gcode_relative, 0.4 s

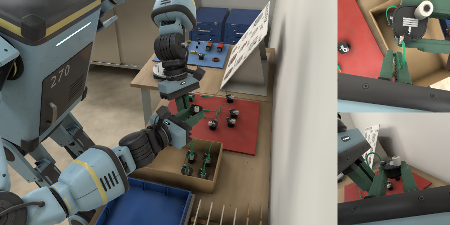R 506 -22 185, 49 87 0, 87 -49 1, 25. L 468 11 143, 25 -19 -95, -60 -80 0, 6. Base. Camera 644 -653 667, -26 76 -60, 95 30 -4

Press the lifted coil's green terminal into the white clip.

T1 G91 G1 X0.0 Y0.0 Z0.0 A0.0 B0.0 C0.0 S0.4
T2 G91 G1 X-4.8 Y-5.3 Z60.7 A-4.7 B-7.0 C8.7 S0.4
